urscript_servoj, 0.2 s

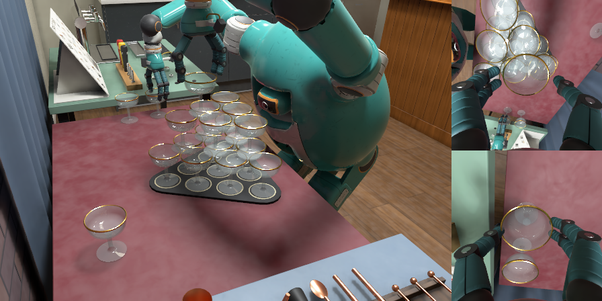R joints 122 132 -100 132 98 -78 -69, 317 -446 812, 1 1 -100, -7 100 1, 74, tips 0 -46 146, 12 45 147, -12 45 147. L joints 151 50 -77 105 -56 95 97, 385 5 1020, 0 1 -100, 99 12 0, 88, tips 0 54 145, 12 -51 147, -12 -51 147. Torso joints 327. Base. Camera 803 760 1290, -48 -73 -49, -84 54 1
servoj([2.1299, 2.3049, -1.7382, 2.3091, 1.7096, -1.3592, -1.2103]) # right
rq_move(106) # right
set_thumb([0.000, -0.046, 0.146]) # right
set_index([0.012, 0.045, 0.147]) # right
set_middle([-0.012, 0.045, 0.147]) # right
servoj([2.6282, 0.8658, -1.3472, 1.8260, -0.9747, 1.6582, 1.6967]) # left
rq_move(77) # left
set_thumb([0.000, 0.054, 0.145]) # left
set_index([0.012, -0.051, 0.147]) # left
set_middle([-0.012, -0.051, 0.147]) # left
set_torso([0.327])
set_base([0.000, 0.000, 0.0000])

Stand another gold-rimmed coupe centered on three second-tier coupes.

servoj([2.1352, 2.3086, -1.7160, 2.3081, 1.7254, -1.3819, -1.2112]) # right
rq_move(139) # right
set_thumb([0.000, -0.038, 0.145]) # right
set_index([0.012, 0.036, 0.146]) # right
set_middle([-0.012, 0.036, 0.146]) # right
servoj([2.6290, 0.8787, -1.3415, 1.7583, -0.9769, 1.7071, 1.6329]) # left
rq_move(69) # left
set_thumb([0.000, 0.055, 0.145]) # left
set_index([0.012, -0.055, 0.147]) # left
set_middle([-0.012, -0.054, 0.147]) # left
